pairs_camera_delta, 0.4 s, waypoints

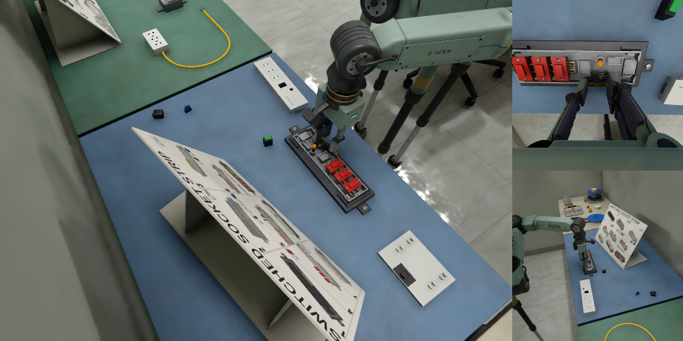R 170 -74 713, 3 51 86, -53 -72 45, 31. Base. Camera 632, -2 -51 -86

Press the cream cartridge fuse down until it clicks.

position x=+0 y=+6 z=+10 | base forward=+0 left=+0 turn_left=+0.0
